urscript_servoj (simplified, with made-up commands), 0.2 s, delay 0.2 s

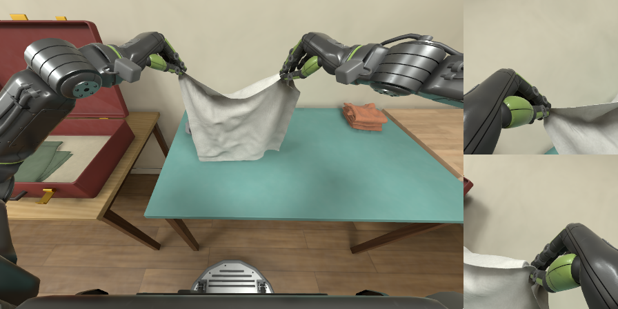R joints 130 62 -114 118 48 -22 71, 534 -141 1214, 56 45 -70, 64 30 71, 0, tips 14 35 125, 20 48 125, 5 50 127, -12 47 121, -28 49 109. L joints 75 55 -46 120 51 -53 47, 537 139 1214, 59 -39 -70, -67 24 -70, 0, tips 16 -47 125, 23 -55 127, 4 -46 125, -13 -47 121, -27 -49 109. Torso joints 401. Base. Head 0 48. Camera 102 -1 1368, 67 0 -74, 0 -100 0
right: servoj([2.2610, 1.0874, -1.9863, 2.0631, 0.8336, -0.3846, 1.2390])
right: rq_move(255)
right: set_thumb([0.014, 0.035, 0.125])
right: set_index([0.020, 0.048, 0.125])
right: set_middle([0.005, 0.050, 0.127])
right: set_ring([-0.012, 0.047, 0.121])
right: set_little([-0.028, 0.049, 0.109])
left: servoj([1.3127, 0.9591, -0.8078, 2.1005, 0.8844, -0.9247, 0.8210])
left: rq_move(255)
left: set_thumb([0.016, -0.047, 0.125])
left: set_index([0.023, -0.055, 0.127])
left: set_middle([0.004, -0.046, 0.125])
left: set_ring([-0.013, -0.047, 0.121])
left: set_little([-0.027, -0.049, 0.109])
set_torso([0.401])
set_base([0.000, 0.000, 0.0000])
set_head([0.0024, 0.8357])

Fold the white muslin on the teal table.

right: servoj([2.2633, 1.0880, -1.9887, 2.0616, 0.8372, -0.3841, 1.2364])
right: set_thumb([0.017, 0.056, 0.117])
right: set_index([0.020, 0.037, 0.120])
right: set_middle([0.005, 0.041, 0.122])
left: servoj([1.3124, 0.9579, -0.8093, 2.0995, 0.8837, -0.9242, 0.8191])
left: set_thumb([0.017, -0.066, 0.117])
left: set_index([0.020, -0.041, 0.122])
left: set_middle([0.005, -0.042, 0.123])
set_base([0.000, 0.000, -0.0001])
set_head([0.0053, 0.8355])
